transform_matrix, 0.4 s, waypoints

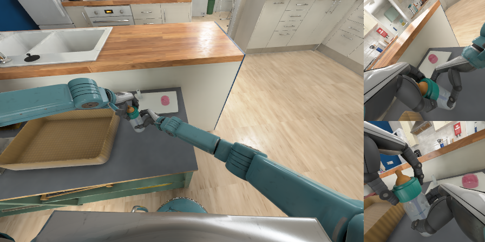R 522 233 61, -12 88 -45, 99 13 -2, 50, tips 16 13 124, 22 78 126, 4 78 125. L 521 238 135, 0 1 -100, -97 24 0, 50, tips 16 -13 124, 22 -78 125, 4 -78 125. Base. Camera 169 2 562, 58 1 -81, 2 -100 0
right matrix: -0.043 0.991 -0.125 0.522 0.451 0.131 0.883 0.233 0.891 -0.018 -0.453 0.061; gripper: 0.050; thumb: 0.016 0.013 0.124; index: 0.022 0.078 0.126; middle: 0.004 0.078 0.125
left matrix: -0.242 -0.970 0.000 0.521 -0.970 0.242 0.015 0.238 -0.015 0.003 -1.000 0.135; gripper: 0.050; thumb: 0.016 -0.013 0.124; index: 0.022 -0.078 0.125; middle: 0.004 -0.078 0.125
base: 0.000 0.000 0.000

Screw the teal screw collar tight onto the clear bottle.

right matrix: -0.042 0.991 -0.127 0.522 0.454 0.132 0.881 0.233 0.890 -0.021 -0.455 0.059; gripper: 0.035; thumb: 0.020 0.060 0.108; index: 0.020 0.047 0.117; middle: 0.004 0.062 0.120
left matrix: -0.766 -0.643 0.002 0.522 -0.643 0.766 0.007 0.238 -0.006 0.004 -1.000 0.134; gripper: 0.035; thumb: 0.017 -0.040 0.118; index: 0.020 -0.060 0.121; middle: 0.005 -0.070 0.123
